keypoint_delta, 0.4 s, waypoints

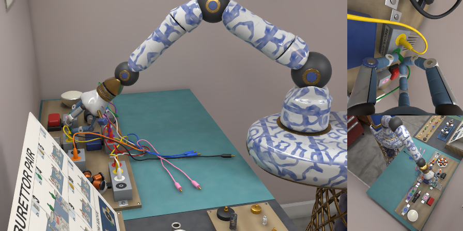R -326 575 1219, -74 67 -4, -67 -75 -2, 11, tips 0 -25 147, 7 0 140, -9 -1 140. Base. Camera 1476, 0 41 91, 100 -1 0

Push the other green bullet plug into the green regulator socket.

R502516500504505500497497500t500499499i482495487m519496488
